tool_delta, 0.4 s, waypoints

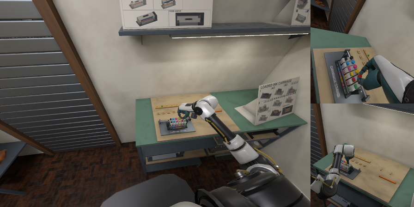R 183 559 452, -3 100 3, -73 -4 68, 1, tips 16 35 124, 16 58 125, 7 45 62, -10 43 56, -22 41 51. Base. Camera 665, 0 69 72, 100 0 0

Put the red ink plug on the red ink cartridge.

R500499507500501500499t501515495i502484494m500499501r500500500l501500501 B500500500
